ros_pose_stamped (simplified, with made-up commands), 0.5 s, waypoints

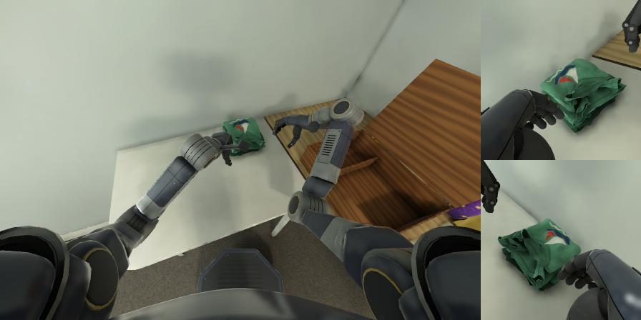R 558 -172 945, -2 24 -97, 77 62 14, 66, tips 15 8 125, 21 88 126, 4 89 125, -12 90 122, -28 91 108. L 482 40 944, 14 -21 -97, -99 -1 -14, 68, tips 15 -5 125, 21 -89 125, 4 -89 125, -13 -90 122, -28 -92 108. Base. Head 0 54. Camera 107 0 1420, 59 0 -81, 0 -100 0
right_pose: {position: {x: 0.5579, y: -0.1725, z: 0.9450}, orientation: {x: -0.424, y: -0.897, z: -0.106, w: 0.061}}
right_gripper: {position: 0.0656}
right_thumb: {thumb_x: 0.0146, thumb_y: 0.0076, thumb_z: 0.1251}
right_index: {index_x: 0.0209, index_y: 0.0878, index_z: 0.1259}
right_middle: {middle_x: 0.0042, middle_y: 0.0886, middle_z: 0.1254}
right_ring: {ring_x: -0.0123, ring_y: 0.0903, ring_z: 0.1218}
right_little: {little_x: -0.0276, little_y: 0.0914, little_z: 0.1083}
left_pose: {position: {x: 0.4824, y: 0.0404, z: 0.9436}, orientation: {x: 0.701, y: -0.702, z: 0.123, w: 0.025}}
left_gripper: {position: 0.0684}
left_thumb: {thumb_x: 0.0150, thumb_y: -0.0053, thumb_z: 0.1246}
left_index: {index_x: 0.0211, index_y: -0.0886, index_z: 0.1252}
left_middle: {middle_x: 0.0040, middle_y: -0.0887, middle_z: 0.1252}
left_ring: {ring_x: -0.0126, ring_y: -0.0899, ring_z: 0.1215}
left_little: {little_x: -0.0277, little_y: -0.0916, little_z: 0.1083}
base: {forward: 0.0000, left: 0.0000, turn_left: 0.000}
head: {pan: 0.000, tilt: 0.943}

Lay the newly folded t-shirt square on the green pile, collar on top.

right_pose: {position: {x: 0.5580, y: -0.1727, z: 0.9453}, orientation: {x: -0.424, y: -0.897, z: -0.106, w: 0.060}}
right_gripper: {position: 0.0695}
right_thumb: {thumb_x: 0.0145, thumb_y: 0.0045, thumb_z: 0.1249}
right_index: {index_x: 0.0209, index_y: 0.0892, index_z: 0.1258}
right_middle: {middle_x: 0.0037, middle_y: 0.0899, middle_z: 0.1254}
right_ring: {ring_x: -0.0124, ring_y: 0.0901, ring_z: 0.1218}
left_pose: {position: {x: 0.5059, y: 0.0356, z: 0.9416}, orientation: {x: 0.715, y: -0.690, z: 0.114, w: 0.003}}
left_gripper: {position: 0.0608}
left_thumb: {thumb_x: 0.0149, thumb_y: -0.0090, thumb_z: 0.1246}
left_index: {index_x: 0.0211, index_y: -0.0836, index_z: 0.1253}
left_middle: {middle_x: 0.0040, middle_y: -0.0869, middle_z: 0.1252}
left_ring: {ring_x: -0.0126, ring_y: -0.0844, ring_z: 0.1215}
left_little: {little_x: -0.0278, little_y: -0.0862, little_z: 0.1094}
head: {pan: -0.002, tilt: 0.943}
